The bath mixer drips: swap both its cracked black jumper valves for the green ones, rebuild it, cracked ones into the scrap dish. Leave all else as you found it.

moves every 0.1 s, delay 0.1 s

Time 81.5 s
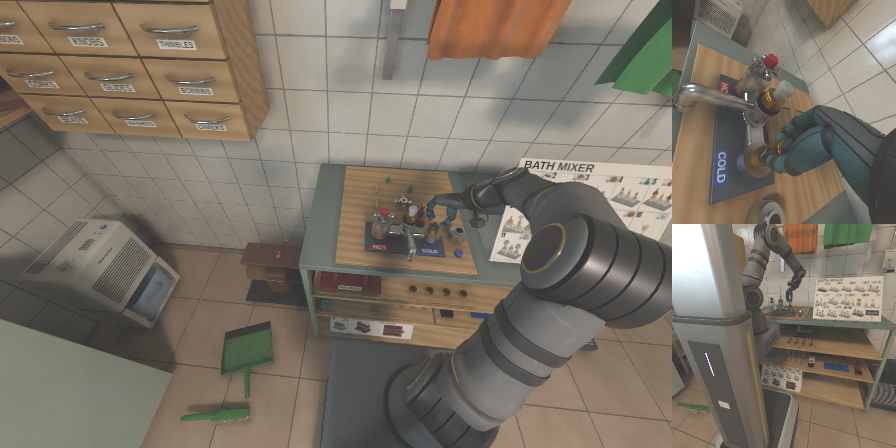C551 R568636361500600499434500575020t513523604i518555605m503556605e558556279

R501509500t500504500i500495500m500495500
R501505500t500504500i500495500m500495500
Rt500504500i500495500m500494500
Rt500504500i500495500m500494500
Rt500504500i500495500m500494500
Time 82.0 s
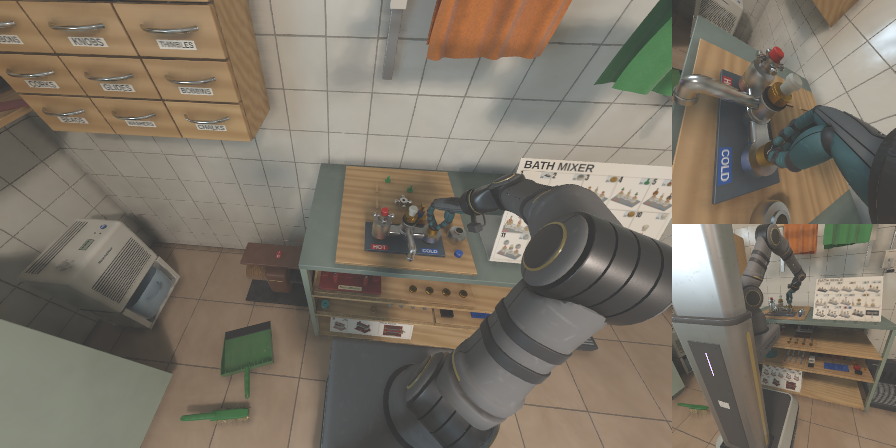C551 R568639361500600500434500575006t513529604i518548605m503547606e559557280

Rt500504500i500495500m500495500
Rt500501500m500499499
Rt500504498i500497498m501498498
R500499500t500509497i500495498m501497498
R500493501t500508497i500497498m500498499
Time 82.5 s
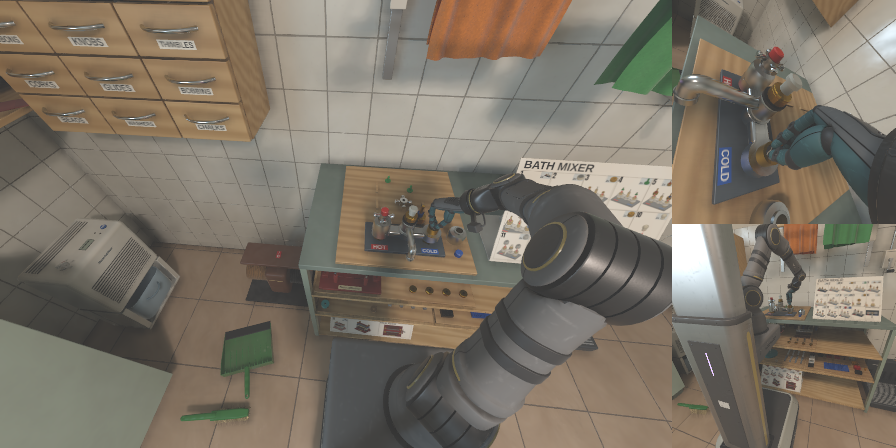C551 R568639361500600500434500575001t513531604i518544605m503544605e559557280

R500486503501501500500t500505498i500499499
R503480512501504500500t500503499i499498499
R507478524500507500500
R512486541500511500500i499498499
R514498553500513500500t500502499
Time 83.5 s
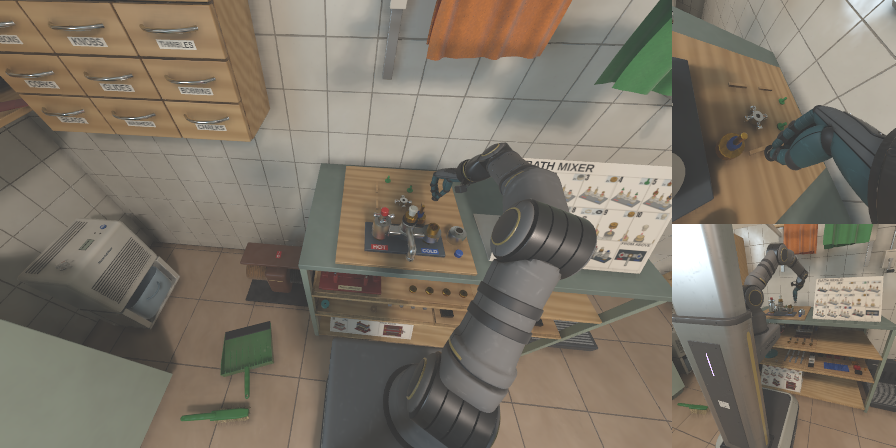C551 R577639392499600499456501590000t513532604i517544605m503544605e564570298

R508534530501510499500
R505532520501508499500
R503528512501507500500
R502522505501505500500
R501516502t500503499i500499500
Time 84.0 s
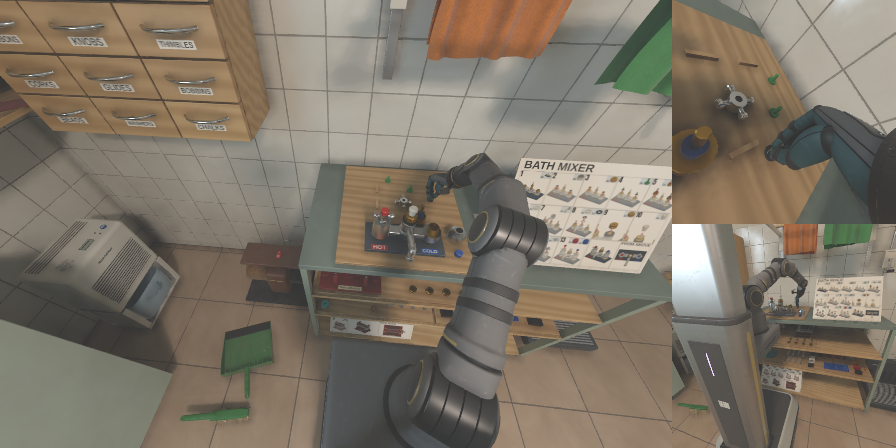C551 R580653403500600499469501595000t513532604i518544605m503544605e565583308

hold
R500504500
hold
hold
hold
Rt500502499
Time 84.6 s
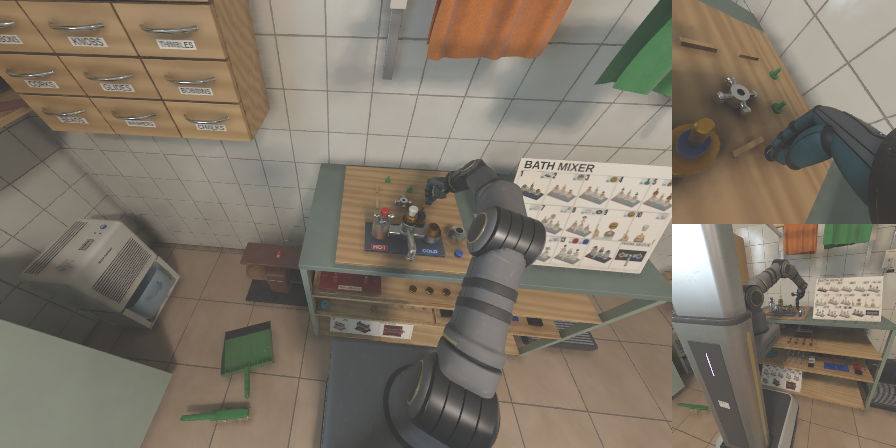C551 R580656403500600500471500596000t513532604i518545605m503544605e565585309

Rt499500500i500501500m500501500
Rt499495500i500507500m500507500
Rt499492500i500510500m500510500
Rt500492501i500509500m501510500
hold
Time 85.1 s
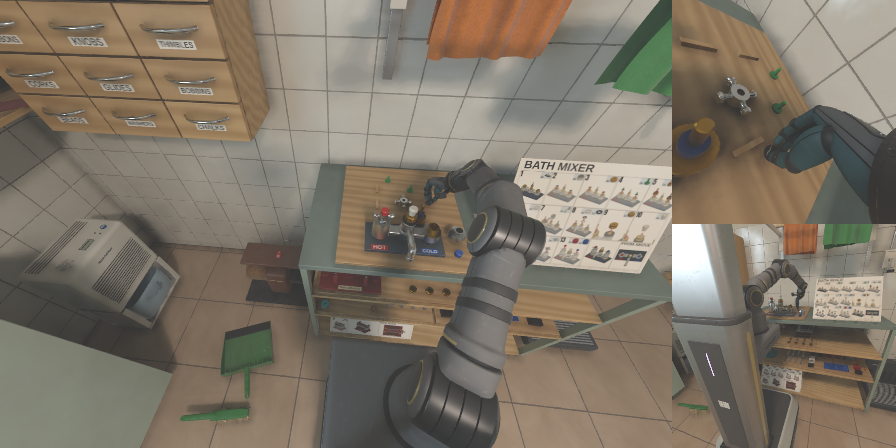C551 R580656403500600500471500596013t512527604i518552605m503552605e565585309

hold
Rt500499500
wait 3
R500494501500501500500t500498500i500502500m500502500
R498488503500503500500t500495500i500505500m500504500
R492480509501506500500
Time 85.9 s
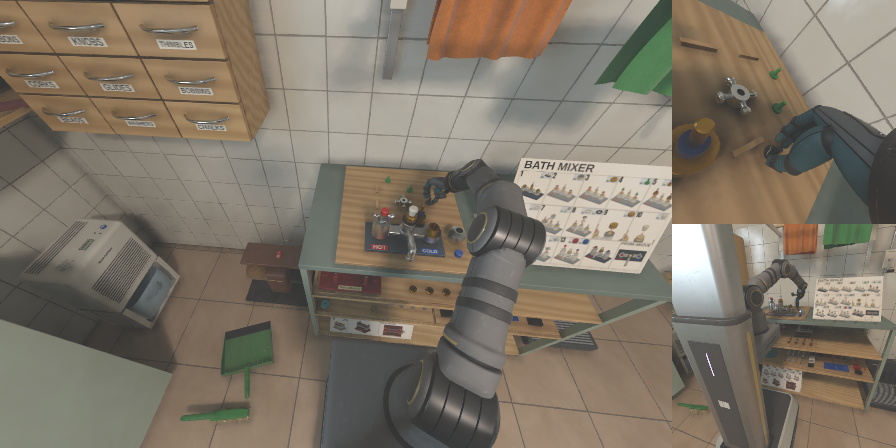C551 R580656403500600500471500596021t513523605i518556605m504557605e565585309

R486477516501509500500
R477478527502511500500
R471483534502513500500
R470492534502512500500
R475500529502511500500
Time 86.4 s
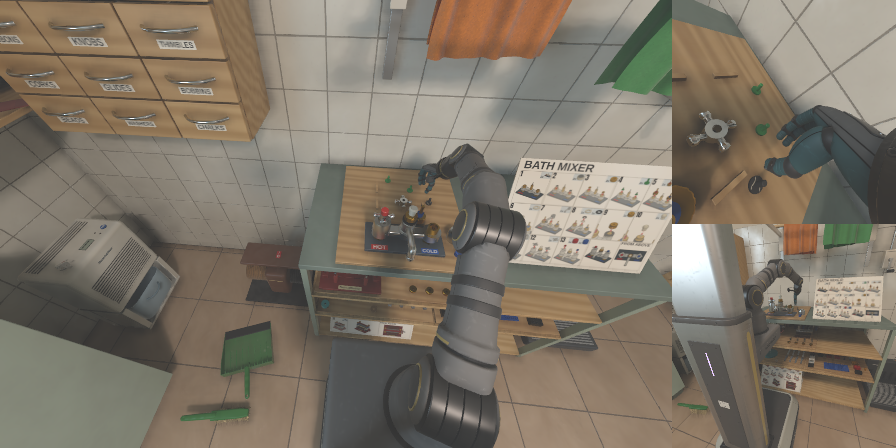C551 R573647412500600502484498599029t513518605i518560605m504560605e558585312

R484508519502507500500
R492511510501504500500
R498509503
hold
hold
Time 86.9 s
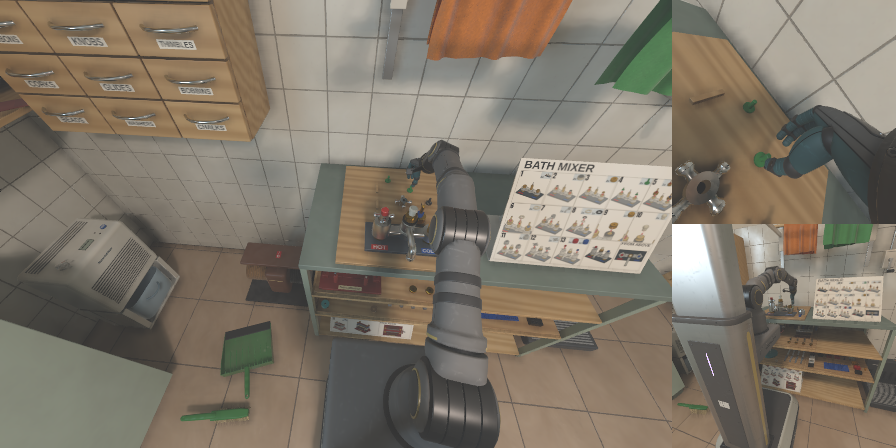C551 R566649420500600503495497600029t513518605i518561605m504560605e552592317

hold
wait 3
R500504500t500506500i500495500m500494500
R501509499
R501513499500501500500t500506500i500495500m500494500
R501514499t500505500i500495500m500494500
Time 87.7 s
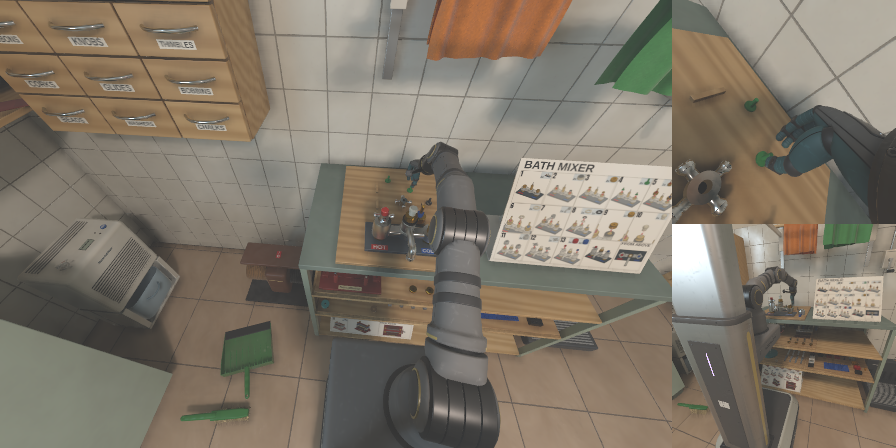C551 R566651420500600503495497600022t513522605i518557605m504556606e552592317

R500512499t500505500i500495500m500494500
R500509500t500505500i500495500m500494500
Rt500505500i500495500m500494500
R501502500t500505500i500495500m500494500
Rt500505500i500495500m500494500
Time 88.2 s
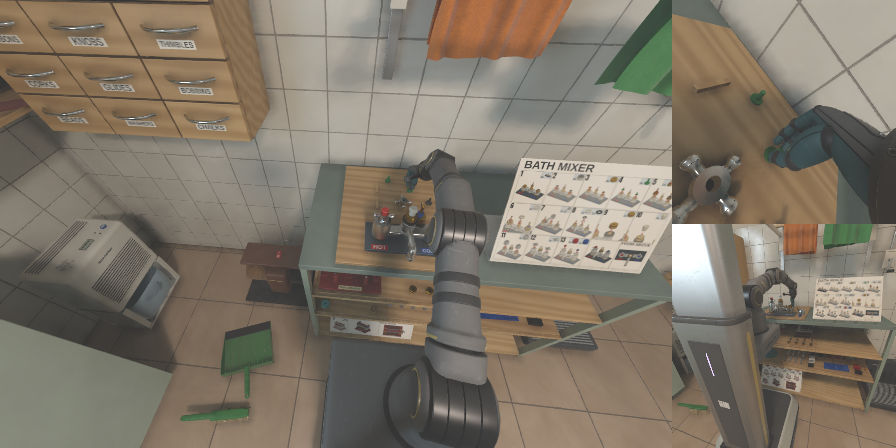C551 R566656420500600503496497600007t513529605i518550605m504547606e552594318

Rt500501499i500495500m500499499
Rt500502499i500495500m500498499
Rt500507498i500498499m500496498
Rt500511497i499496498m500494498
R500499500t500513496i499495496m500494497
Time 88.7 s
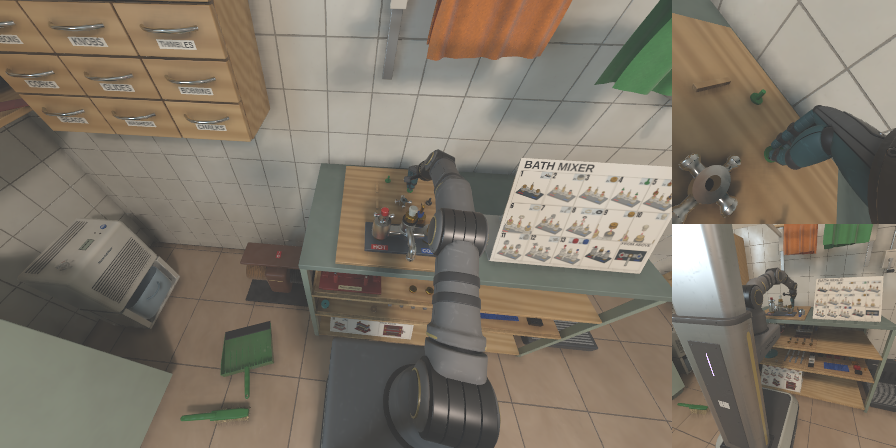C551 R566656420500600503496497600001t513531605i518544606m504545606e552594318

R500494499500498500500t500508497i500500498
R500487497500497500500
R501478492500495500500m501495498
R501470485500493500500t499506498i500499500
R502465473499490500500
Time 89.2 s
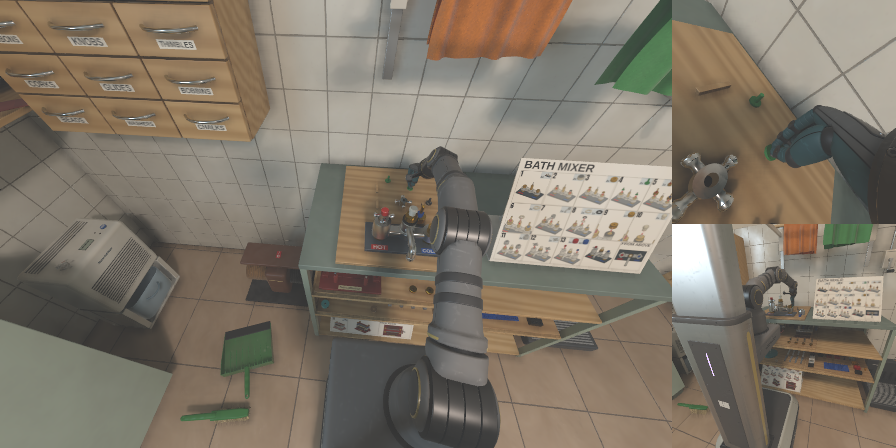C551 R566653419500600503493497600000t514535604i518543604m503545606e553591316

R502463462499487500500
R502467452499486500500t499507498i499498499m500493497
R502471447499486500500t499508497i499497498m500493496
R503476444498486500500t499509497
R503479442498486500500
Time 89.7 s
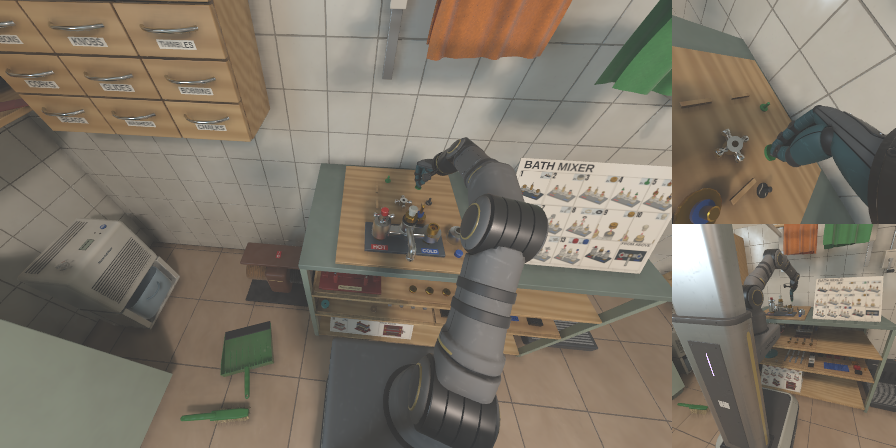C551 R567638402500600503475497597000t515535604i517543604m503545607e557572303

R503483441498486500500i500496499
R503487441498486500500
R503492442498486500500
R502496446498487501500
R502501454498489501500
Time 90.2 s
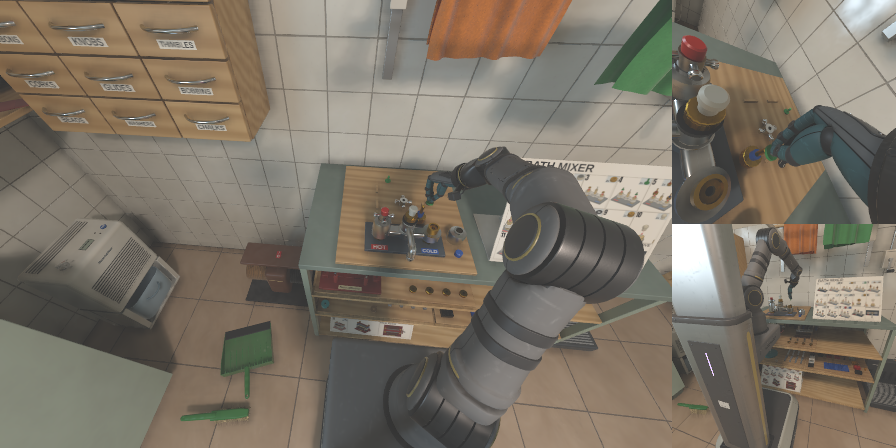C551 R568631376501600502455499589000t515536604i518544605m503545606e557558284

R502506464498491501500
R501511478499494500500
R501512490
R500509498t498505498i500497499m501495498
hold
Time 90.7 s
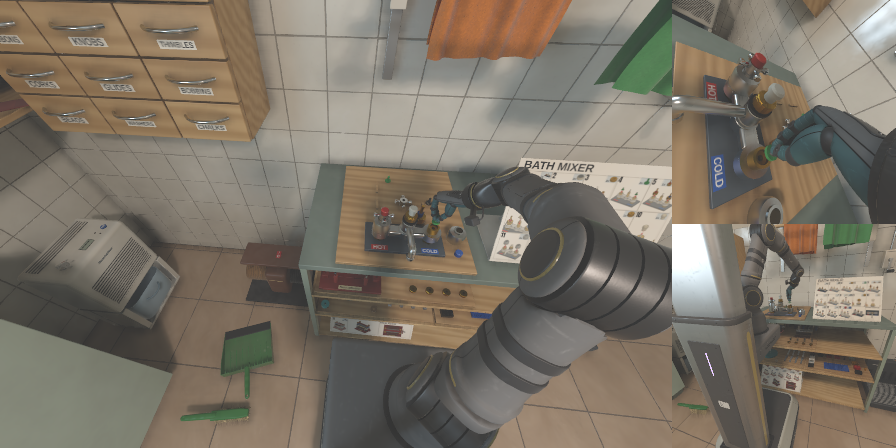C551 R568633361500600501444500583000t515536604i518544605m503545606e555555277

hold
R500500500
hold
hold
hold
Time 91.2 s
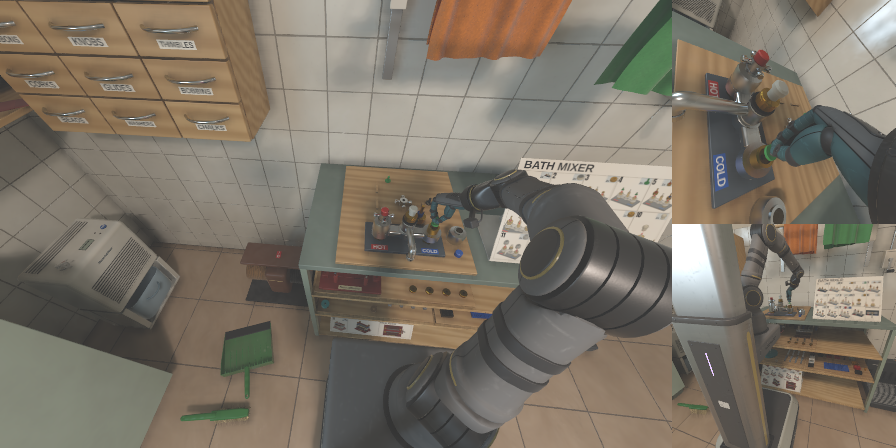C551 R568635361500600500444500583000t515536604i518543605m503545607e555555277

R501503500
R502505501500499500500
R502507501500495500500
R501507501500490500500
R501507500500486500500
R501507500500485500500
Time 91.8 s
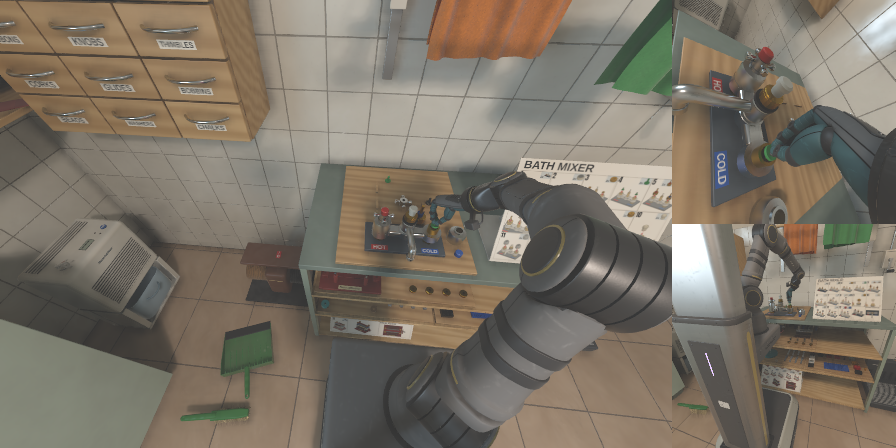C551 R569637362500600500439500580000t515536604i518543605m503545607e557556279

R501506500500486500500
R500504500500489500500
R500502500
hold
hold
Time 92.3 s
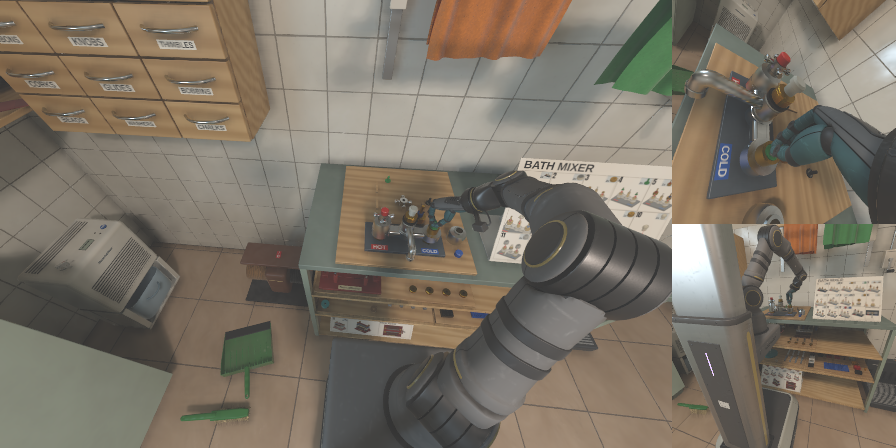C551 R569639361500600500425500567000t515535604i518543605m503545607e561558282

hold
hold
hold
Rt498502499i500501500m500499498
Rt498494500i500507500m500506499
Rt498488501i500512501m500510500
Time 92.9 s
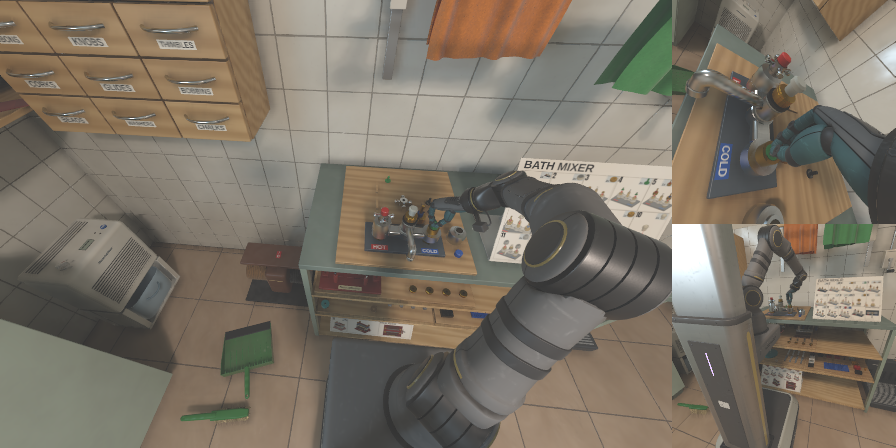C551 R569639361500600501425500567000t515535604i518543604m503545606e561558282

Rt498488501i500512501m500510500
hold
Rt500497500i500503500m501502499
hold
hold
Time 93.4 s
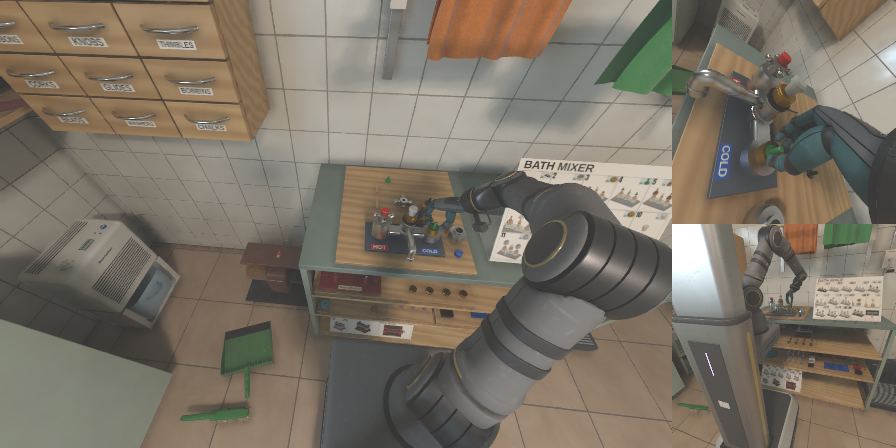C551 R569639361500600500425500567020t513523605i518556605m504556605e561559282

Ri500499500
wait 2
R500495504500498500500t500495500i500505500m500505500e498502505
R500492510500495500500t500489500i500511500m500511500
R498492522500490500500t500484500i500516500m500516500
R497497534499486500500
R496507545500482500500
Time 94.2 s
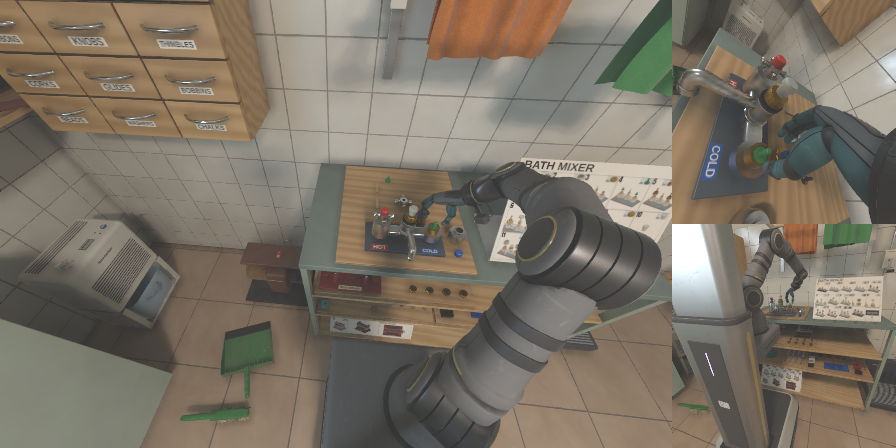C550 R568637366500600500420500560045t513511605i518568605m504569605e561560285

R496517549500480500500
R496526541500481500500
R497530529500484500500
R498528516501489500500
R499521507501493500500
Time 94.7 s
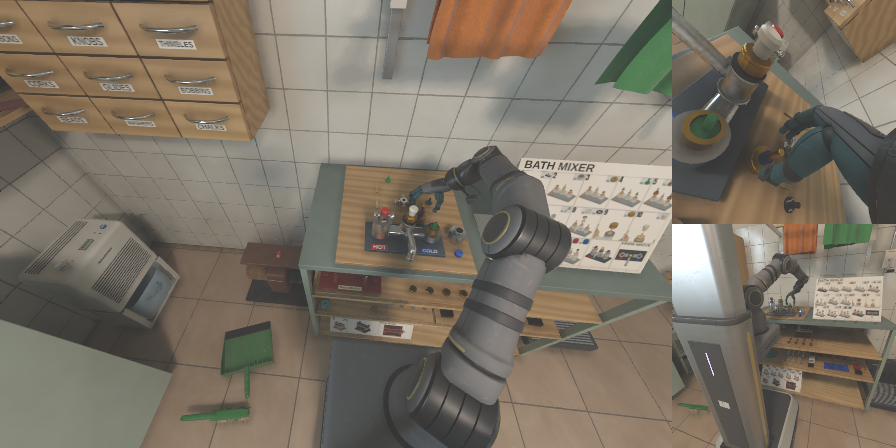C551 R567646383500600499407500536053t513506605i518572605m504572605e567579304

R500511502
R500504500
hold
hold
hold
hold
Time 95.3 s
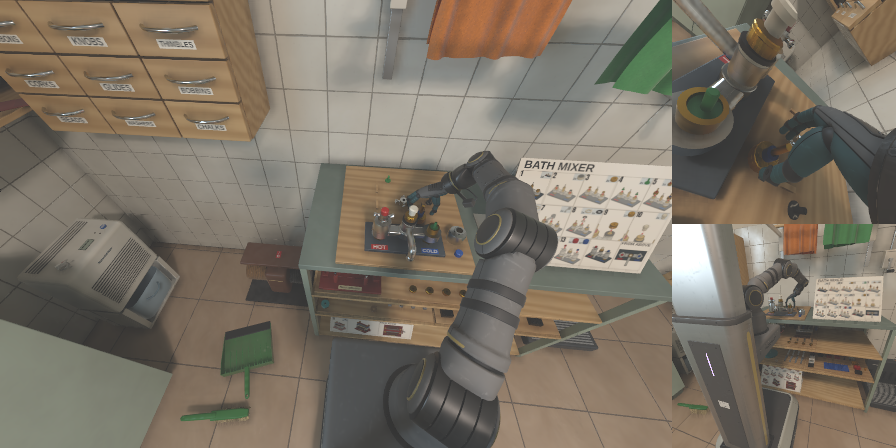C551 R567650385500600500405500532053t513506605i518572605m504572605e568585307

hold
R500505500
R500511500
R501516500
R501517500
R501515500
R500512500
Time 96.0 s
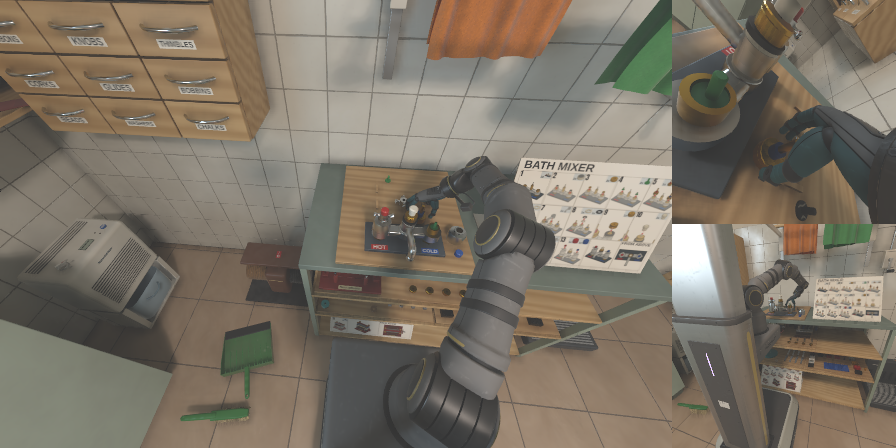C551 R567655385500600500405500532053t513506605i518572605m504572605e569586308

R500506500
hold
hold
hold
Rt500505500i500494500m500495500
Rt500511500i500489500m500489500
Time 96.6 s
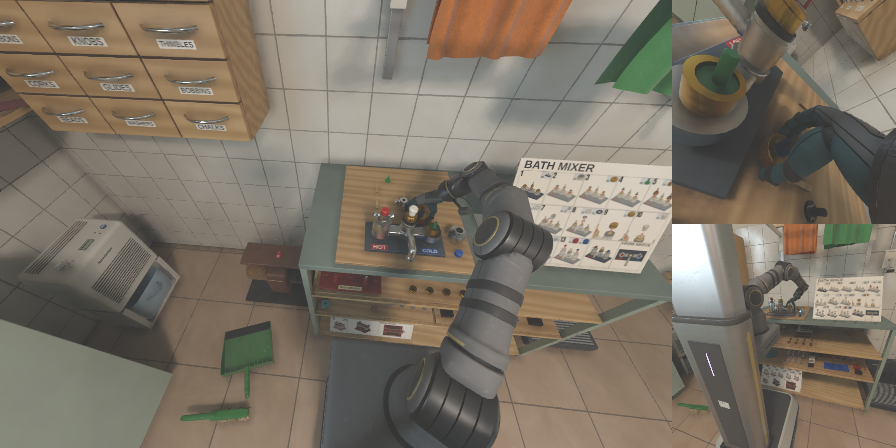C551 R567658385500600500405500532053t513506605i518572605m504572605e569588308

Rt500511500i500488500m500488500
Rt500511500i500489500m500488500
Rt500503499i499499499m500502500
Rt501512497i499494498m500500499
Rt501521495i499489497m500497498
Rt501522495i499486497m500494498
